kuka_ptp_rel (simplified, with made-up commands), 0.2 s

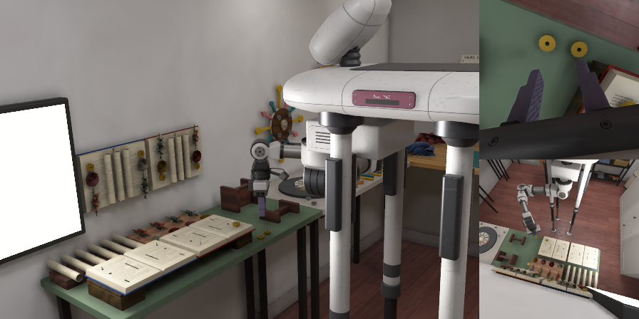R joints 87 84 -87 123 87 -95 3, 606 -172 97, 0 0 -100, -55 84 0, 38. Torso joints 556. Base. Camera -456 1153 723, 64 -73 -25, -76 -65 -5

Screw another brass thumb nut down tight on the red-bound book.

PTP_REL {A1 1.60, A2 -0.42, A3 -2.41, A4 -0.69, A5 -1.60, A6 1.84, A7 -17.58}
SET_torso({t1 -1.9})
